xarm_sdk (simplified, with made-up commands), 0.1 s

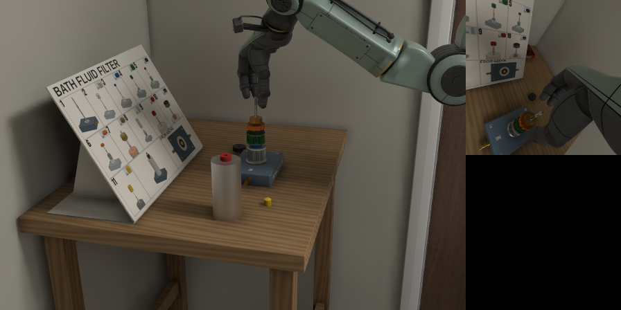R 659 39 187, 1 0 -100, 67 -74 1, 57, tips 19 19 148, 27 94 150, 5 94 150, -16 95 145. Base. Camera 223 1148 522, 38 -85 -37, -92 -40 -2
arm.set_servo_cartesian([659.2, 39.4, 187.1, 179.7, -0.3, 42.0])
arm.set_gripper_position(417)
arm.move_thumb(19.4, 18.5, 148.4)
arm.move_index(27.3, 94.3, 149.9)
arm.move_middle(4.7, 93.9, 149.6)
arm.move_ring(-16.4, 94.7, 145.2)
base.move(0.0, 0.0, 0.0)

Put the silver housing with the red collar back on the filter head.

arm.set_servo_cartesian([657.1, 59.3, 224.2, 180.0, -0.7, 42.2])
arm.set_gripper_position(532)
arm.move_thumb(19.4, 10.3, 148.3)
arm.move_index(27.3, 100.9, 149.9)
arm.move_middle(4.7, 102.2, 149.6)
arm.move_ring(-16.4, 102.2, 145.2)
base.move(-0.1, 0.0, 0.0)
